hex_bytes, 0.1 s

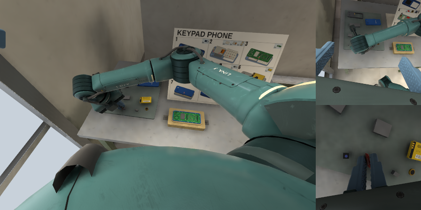R -165 459 355, 23 90 37, 81 -39 44, 9. L -240 67 167, 27 68 68, 94 -3 -35, 110. Base. Head -25 52. Camera 486, 0 79 62, 100 0 0

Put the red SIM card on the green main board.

7FC804800800800800E4B800800800800800800000800800800800800
